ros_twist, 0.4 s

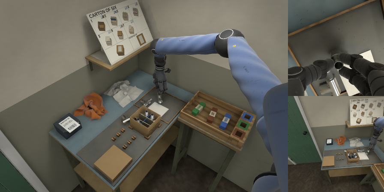R 921 -525 101, -7 1 -100, -98 18 7, 8, tips 0 -15 176, 15 15 177, -15 17 178. Base. Camera 147 194 988, 60 -45 -67, -60 -80 0

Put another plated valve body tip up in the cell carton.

twist: {linear: {x: -0.018, y: 0.032, z: 0.131}, angular: {x: 0.00, y: 0.00, z: 0.11}}
gripper: {position: 0.000}
thumb: {thumb_x: 0.000, thumb_y: 0.007, thumb_z: -0.004}
index: {index_x: 0.000, index_y: -0.005, index_z: -0.002}
middle: {middle_x: 0.000, middle_y: -0.005, middle_z: -0.002}
cmd_vel: {linear: {x: 0.000, y: 0.000}, angular: {z: 0.000}}
